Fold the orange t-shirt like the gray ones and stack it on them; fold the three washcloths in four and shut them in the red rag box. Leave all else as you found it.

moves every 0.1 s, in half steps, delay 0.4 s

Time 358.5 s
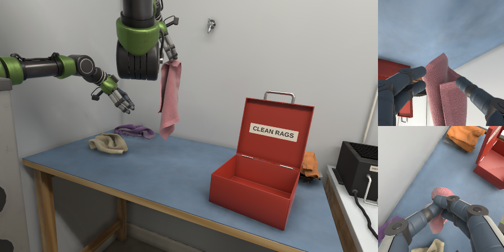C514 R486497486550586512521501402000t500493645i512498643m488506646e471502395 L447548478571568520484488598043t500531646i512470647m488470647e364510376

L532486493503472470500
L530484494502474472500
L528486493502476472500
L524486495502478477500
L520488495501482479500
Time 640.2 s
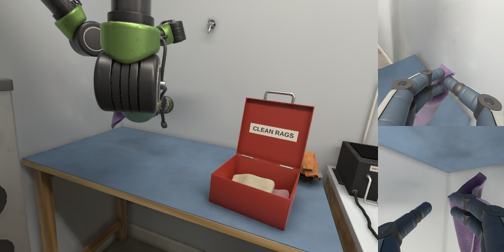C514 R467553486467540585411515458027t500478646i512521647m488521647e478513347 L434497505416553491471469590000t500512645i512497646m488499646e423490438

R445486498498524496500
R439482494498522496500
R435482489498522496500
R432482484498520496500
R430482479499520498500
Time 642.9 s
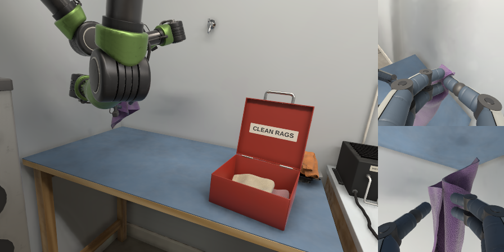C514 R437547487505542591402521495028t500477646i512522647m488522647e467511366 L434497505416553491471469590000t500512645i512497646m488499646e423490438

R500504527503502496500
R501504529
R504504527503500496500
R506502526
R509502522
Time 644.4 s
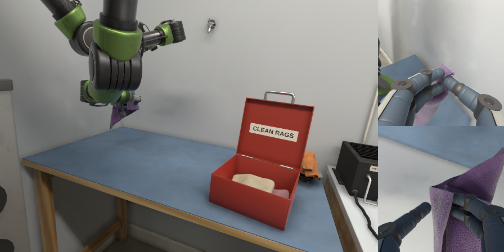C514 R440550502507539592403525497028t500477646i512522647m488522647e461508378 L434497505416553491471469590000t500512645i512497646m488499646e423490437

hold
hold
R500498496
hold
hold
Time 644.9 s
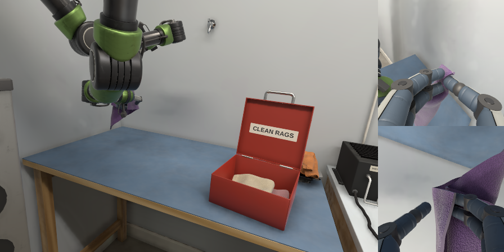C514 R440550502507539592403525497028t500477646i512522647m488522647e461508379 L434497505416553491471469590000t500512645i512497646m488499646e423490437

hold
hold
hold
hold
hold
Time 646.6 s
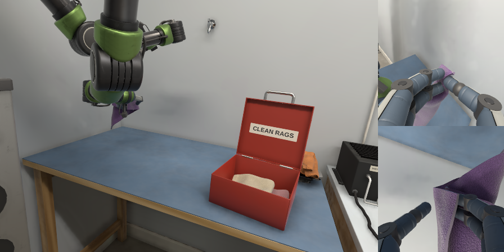C514 R442550502507539592403525497028t500477646i512522647m488522647e462508377 L434497505416553491471469590000t500512645i512497646m488499646e423490437

R517498494
R513500494
R508498494
hold
R501498497
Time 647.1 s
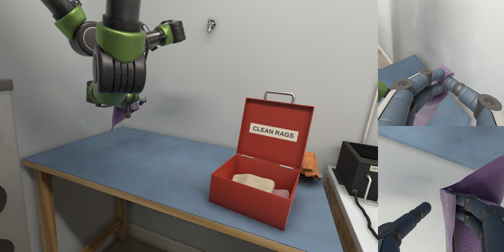C514 R446550500507539592403525497028t500477646i512522647m488522647e465509375 L434497505416553491471469590000t500512645i512497646m488499646e423490437

hold
hold
hold
hold
hold
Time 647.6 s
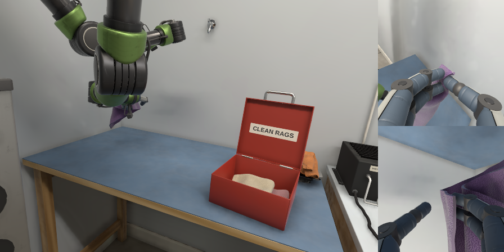C514 R447550500507539592403525497028t500477646i512522647m488522647e465510374 L434497505416553491471469590000t500512645i512497646m488499646e423490437

hold
hold
hold
hold
hold
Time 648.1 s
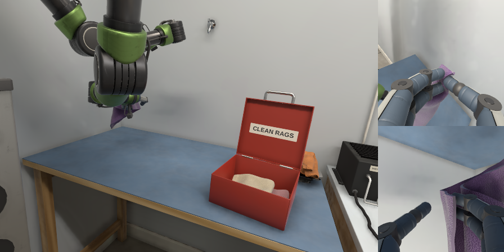C514 R447550500507539592403525497028t500477646i512522647m488522647e465510374 L434497505416553491471469590000t500512645i512497646m488499646e423490437

hold
hold
hold
hold
hold
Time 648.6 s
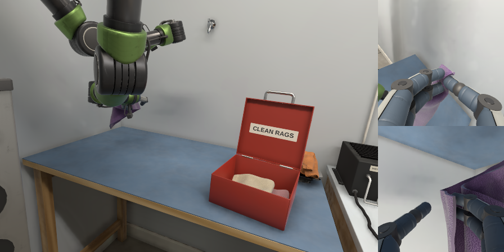C514 R447550500507539592403525497028t500477646i512522647m488522647e465510374 L434497505416553491471469590000t500512645i512497646m488499646e423490437

hold
hold
hold
hold
hold
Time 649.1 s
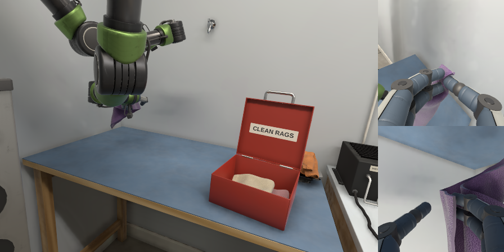C514 R447550500507539592403525497028t500477646i512522647m488522647e465510374 L434497505416553491471469590000t500512645i512497646m488499646e423490437

hold
hold
hold
hold
hold
hold
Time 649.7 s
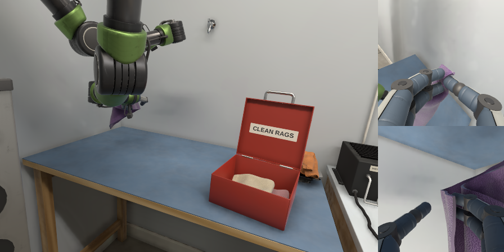C514 R447550500507539592403525497028t500477646i512522647m488522647e465510374 L434497505416553491471469590000t500512645i512497646m488499646e423490437

hold
hold
hold
hold
hold
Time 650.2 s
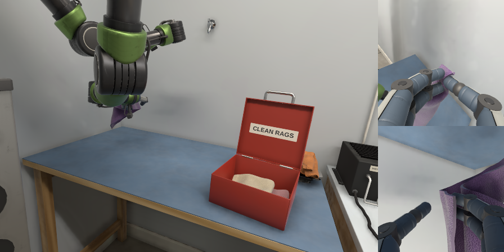C514 R447550500507539592403525497028t500477646i512522647m488522647e465510374 L434497505416553491471469590000t500512645i512497646m488499646e423490437

hold
hold
hold
hold
hold
Rt500504500i500496500m500495500
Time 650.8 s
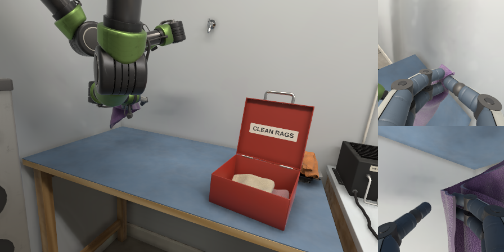C514 R447550500507539592403525497028t500477646i512522647m488522647e465510374 L434497505416553491471469590000t500512645i512497646m488499646e423490437

Rt500506500i500494500m500494500
Rm500494500
Rt500506500i500494500m500493500
Rt500506500i500494500m500493500
Rt500506500i500494500m500493500
Rt500506499i500494499m500493499
Rt500506499i500494499m500493499
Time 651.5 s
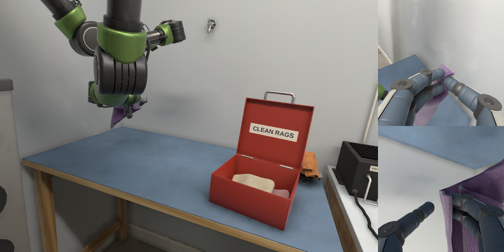C514 R447550500507539592403525497016t500483646i512516647m488516647e465510374 L434497505416553491471469590000t500512645i512497646m488499646e423490437

Rt500505500i500494500m500494500
Rt500504500i500495500m500495500
Rt500505500i500495500m500494499
Rt500506500i500493500m500494499
Rt500502499i500495499m500496499
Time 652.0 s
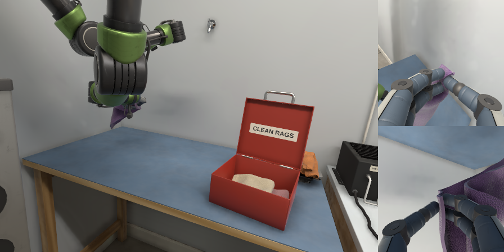C514 R447550500507539592403525497000t500491645i512508647m488507647e465510374 L434497505416553491471469590000t500512645i512497646m488499646e423490437

Rt500512494i500490495m500489495
Rt500522488i500482491m500481491
Rt500529483i500477487m500475487
Rm500476487
hold
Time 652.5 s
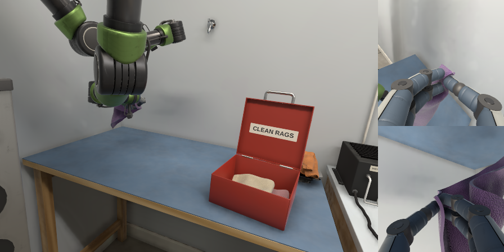C514 R447550500507539592403525497000t500491647i512506648m488505648e465510374 L434497505416553491471469590000t500512645i512497646m488499646e423490437

Ri500478488
hold
hold
hold
hold
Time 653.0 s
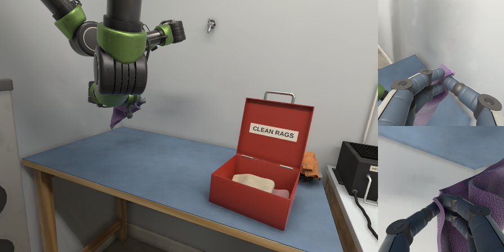C514 R447550500507539592403525497000t500493646i512505647m488504648e465510374 L434497505416553491471469590000t500512645i512497646m488499646e423490437

hold
hold
hold
hold
hold
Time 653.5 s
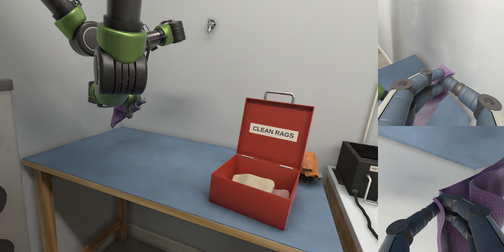C514 R447550500507539592403525497000t500493646i512505647m488504648e465510374 L434497505416553491471469590000t500512645i512497646m488499646e423490437

hold
hold
hold
hold
hold
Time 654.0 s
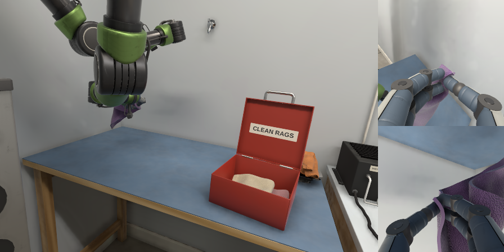C514 R447550500507539592403525497000t500493646i512505647m488504648e465510374 L434497505416553491471469590000t500512645i512497646m488499646e423490437

R505494493502500499500 L497496495503500496500
R513490489504498500500 L497492493505502493500
R517488485506496499500 L497490488507504488500
R521486483508492498500 L497488486510506484500
R523484480506488495500 L497488486510506480500
R523482480508484494500 L497488486511508477500
R525482479508480489500 L497488486512510474500
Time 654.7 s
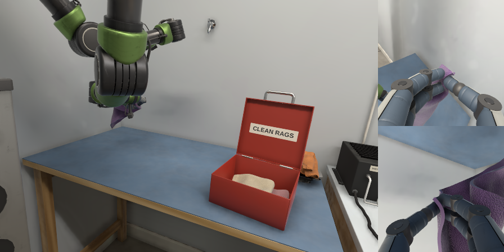C514 R448549499506537593403525496000t500493646i512505647m488504648e466510372 L434496505417556493471468590000t500512645i512497646m488499646e422491437

R527482478510476488500 L497490484512512474500
R529482477508474485500 L495490485513514472500
R531482476507472483500 L494490483513516472500
R531480476505472482500 L496490482511516472500
R532480474505474482500 L496492482511518472500
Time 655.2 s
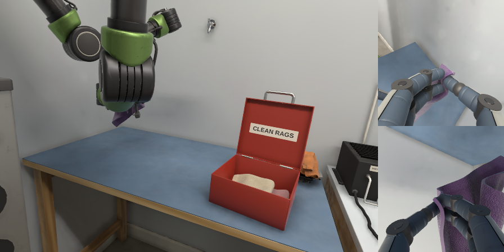C514 R453545496497533595406531487000t500493646i512505647m488504648e472512363 L434494502427569502471466589000t500512645i512497646m488499646e419495433

R532480474504474480500 L498494481509518473500
R533480473502476481500 L497496479510516475500
R533480473501476479500 L497496479508516476500
R535480472499478480500 L498498481507516479500
R535480472498480479500 L499500480506518479500
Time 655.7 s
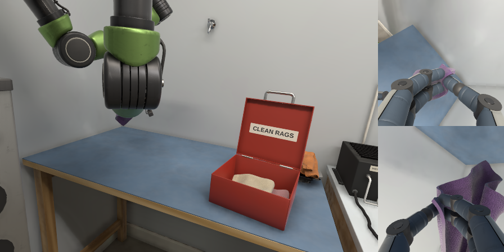C514 R459542491483531594414542471000t500493646i512505647m488504648e477513353 L434493500443581516474464590000t500512645i512497646m488499646e414500427

R535478472498480479500 L499502480506518479500
R535480472496480478500 L500506478505518482500
R537480471494482478500 L500508478503516483500
R537480471494484478500 L500510478503516483500
R537480471493484477500 L503510479501516484500
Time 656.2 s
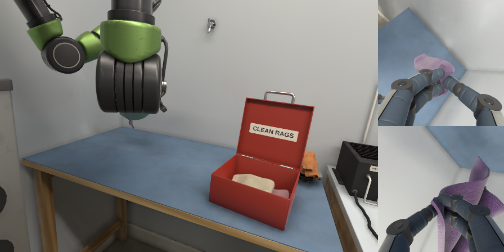C514 R466538486474534590426553458000t500493646i512505647m488504648e478513344 L434493496459587526479463591000t500512645i512497646m488499646e408504422

R539482470490484476500 L503512479500518487500
R539482470489486477500 L505514478500518487500
R539484470489486477500 L507518477498516487500
R537484471486486476500 L507520477498516487500
R537486471486486476500 L508524476497516490500
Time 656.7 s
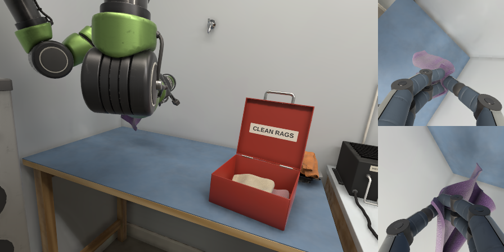C514 R474534480469543585441562447000t500494645i512504647m488504648e477512338 L435496493472591531486464592000t500512645i512497646m488499646e402507417

R537488471483486475500 L508526476496516491500
R537490471481488476500 L510530475494516492500
R537492471480488477500 L511532477494516492500
R537496471479490475500 L513536476492516493500
R537496471477490476500 L513536476492516493500
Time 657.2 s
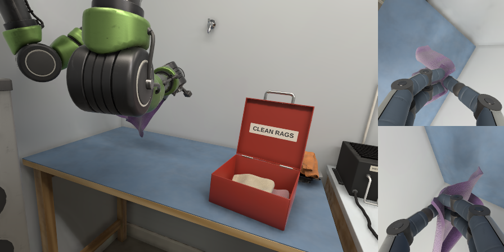C514 R481532474469556577458564436000t500494645i512504647m488504648e474512335 L437500488483593533494466594000t500512645i512497646m488499646e396510412

R535496472475490476500 L515538475492516493500
R536496474475490476500 L515536477492516493500
R534496474473490477500 L515536477490514494500
R534496474473490477500 L517536476490514494500
R532498475472490478500 L517538476490514494500
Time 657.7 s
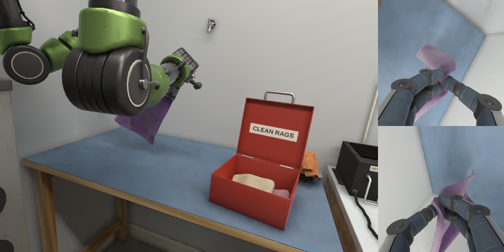C514 R489531469474571565473560424000t500494645i512504647m488504648e473512337 L440508484491595529503471596000t500512645i512497646m488499646e391512408

R532496475469492477500 L518538478489514492500
R530496474467492478500 L518536478489512492500
R529496477467492478500 L518534478489512492500
R529496477468492480500 L518534478489510492500
R528496480466494481500 L519532480488510490500
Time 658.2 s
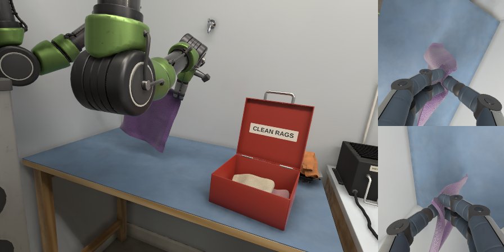C514 R496531464483586549487547413000t500494645i512504647m488504648e474513342 L444515479498597523511477597000t500512645i512497646m488499646e387512404

R526498481465496484500 L519532480488510490500
R524498481466496485500 L519530480489510492500
R523498482469498486500 L519528480490510494500
R523498482472498489500 L520528481491508495500
R521496483478500491500 L518526482491508495500
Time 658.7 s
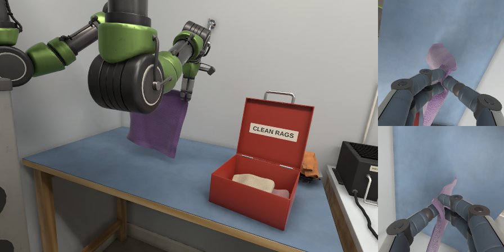C514 R502531459493596527497527404000t500494645i512504647m488504648e477513351 L448522475505599516517484597000t500511645i512497646m488499646e384513402

R521496483481502494500 L518524482492506497500
R518498482487504495500 L516522483493506499500
R517498485489504496500 L515520486496506500500
R512498488 L510514488
R505498493497502499500
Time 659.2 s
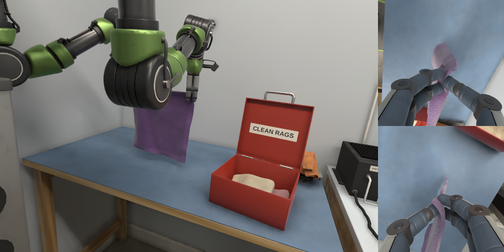C514 R507531455500600509499509400000t500494645i512504647m488504648e480513359 L452528472509599509523489597000t500511645i512497646m488499646e383513401

hold
hold
L499500498
hold
hold
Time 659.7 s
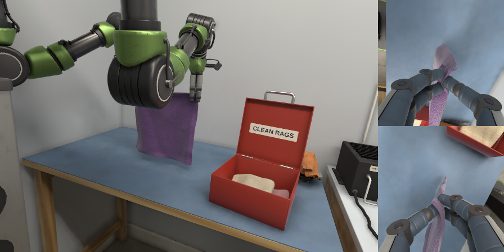C514 R510531453502600505497505400000t500494645i512504647m488504648e481513360 L454531470509599507525491596000t500511645i512497646m488499646e383513401

hold
hold
hold
hold
hold
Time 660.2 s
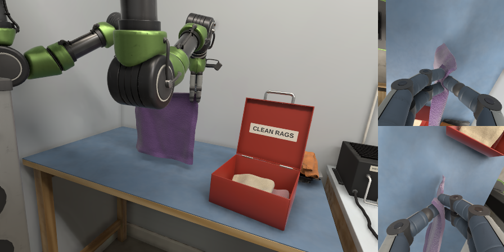C514 R510531453502600505497505400000t500494645i512504647m488504648e481513360 L455531470509599507525491596000t500511645i512497646m488499646e383513401

hold
hold
hold
hold
hold
hold
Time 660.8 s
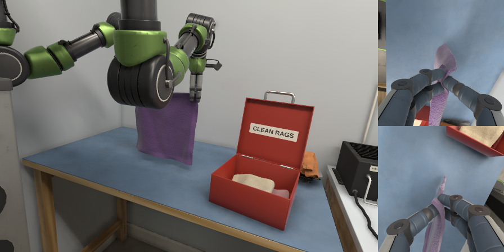C514 R510531453502600505497505400000t500494645i512504647m488504648e481513360 L455531470509599507525491596000t500511645i512497646m488499646e383513401

hold
hold
R497498490 L495504489
R497500479 L492510479
R490504461 L485520460
R483508442 L481526443
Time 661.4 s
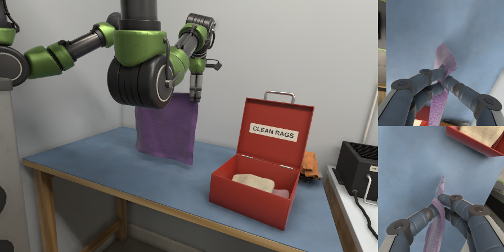C514 R510531453502600505497505400000t500494645i512504647m488504648e481513360 L455531470509599507525491596000t500511645i512497646m488499646e383513401

R475512421 L473530422
R471514403 L469532404
R466514385 L465528386498500501500
R462512376 L461520379
R466510390 L465514390
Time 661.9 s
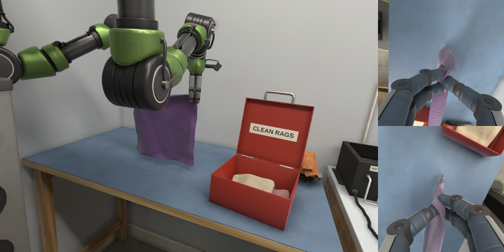C514 R508532447502600505497505400000t500494645i512504647m488504648e477513352 L453535464509599507525491596000t500511645i512497646m488499646e376513396

R474514419 L472516420
R495536480 L493538481
R514562542 L512562543
R528578591 L528576589
R536580616 L535578612
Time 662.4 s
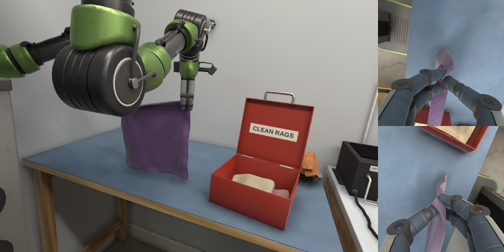C514 R502535425502600505497505400000t500494645i512504647m488504648e468510329 L446539442509599506525492596000t500511645i512497646m488499646e360512390

R538576624 L536576620
R535572623 L534574619
R534570615 L530572612
R530570608 L527570605
R528570600 L527570596
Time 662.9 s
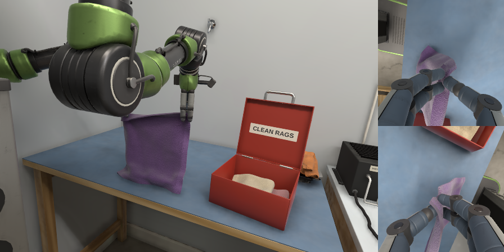C514 R505548436502600504497504400000t500494645i512504647m488504648e473513341 L449552452508600505525493596000t500511645i512497646m488499646e368513391

R528570593 L524568591
R524566582 L523564580
R521560570 L520558568
R515550553 L514548551
R509536538 L508536534
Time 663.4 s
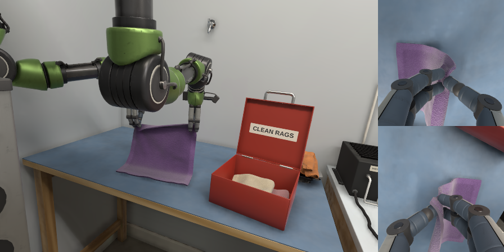C514 R512562459502600504497504400000t500494645i512504647m488504648e481513360 L456566474508600505525493596000t500511645i512497646m488499646e381513400

R506522522
L501508506
hold
hold
hold
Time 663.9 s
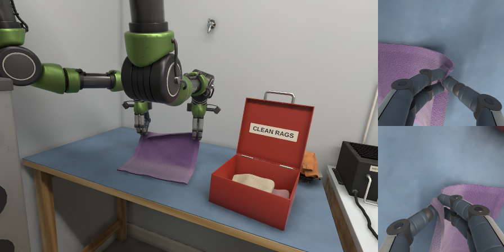C514 R515573472502600504497504400000t500494645i512504647m488504648e484511371 L459577486508600505525493596000t500511645i512497646m488499646e388512407

hold
hold
R497500488504500498500 L497498493
R494500478506500499500 L495500485
R490500465510502497500 L490500471501502502500
R486498453513502498500 L488500461
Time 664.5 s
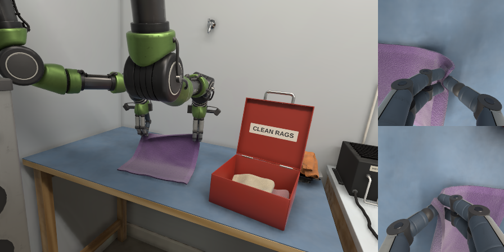C514 R516574472502600505497505400000t500494645i512504647m488504648e485511371 L459578486508599506525492596000t500511645i512497646m488499646e388512407

R482500440514502497500 L484502450499502503500
R479504430516502497500 L481504443
R478508422516502497500 L479506434497502504500
R477514416518502496500 L477510429
R475522412518502496500 L475514425
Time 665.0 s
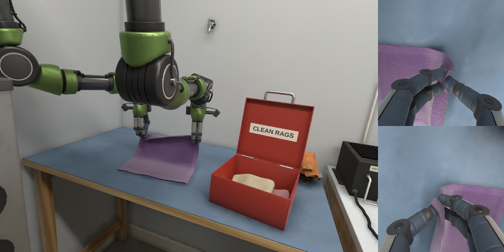C514 R514575466503599511496511401000t500494645i512504647m488504648e481513362 L458578481508600506526492596000t500511645i512497646m488499646e385513404

R474530410518502496500 L474520424499502503500
R476538414518502496500 L477526425
R476548418519502498500 L477530429497502504500
R479554426519502498500 L479536434
R481558434518504496500 L481540443
